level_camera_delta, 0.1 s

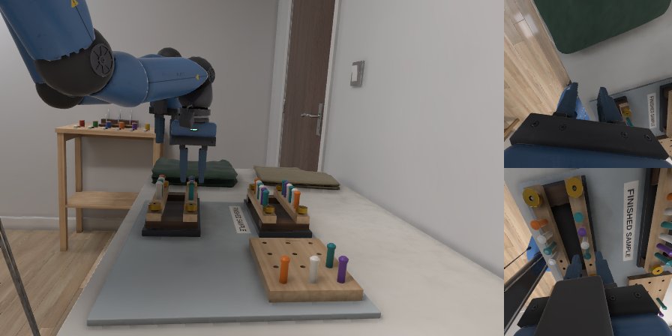R -122 175 807, 0 100 0, 99 0 15, 29. L -242 128 1071, 0 100 0, 93 0 -37, 38. Base. Camera 1067, 1 18 98, 100 -7 0

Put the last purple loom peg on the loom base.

R516489483500500500500 L500500500 B500500500
